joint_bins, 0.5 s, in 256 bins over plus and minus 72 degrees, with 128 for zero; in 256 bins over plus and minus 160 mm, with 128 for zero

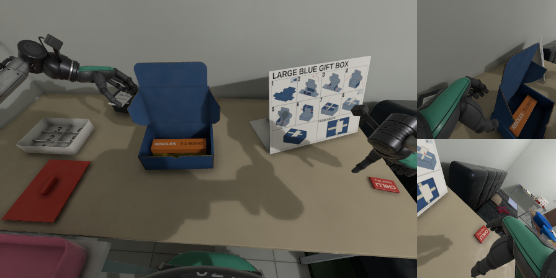R joints 38 82 -50 116 37 -96 115, 406 -476 897, 2 -10 -99, 18 -98 10, 94, tips 15 -8 124, 21 101 126, 4 101 125, -13 102 122, -28 99 105. L joints 56 58 -38 72 109 -72 -7, 560 304 1010, -22 -58 -78, -94 35 0, 63, tips 15 -8 125, 21 -85 125, 4 -85 126, -12 -86 122, -27 -89 109. Torso joints 281. Base. Head 3 45. Camera 118 5 1332, 65 4 -76, 6 -100 -1

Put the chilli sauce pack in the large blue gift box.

127 130 132 101 144 132 132 249 128 128 128 128 128 128 128 128 128 128 128 128 128 128 128 128 128 128 128 128 128 128 166 128 128 128 128 128 128 128 128 128 128 128 128 128 128 128 128 128 128 128 128 128
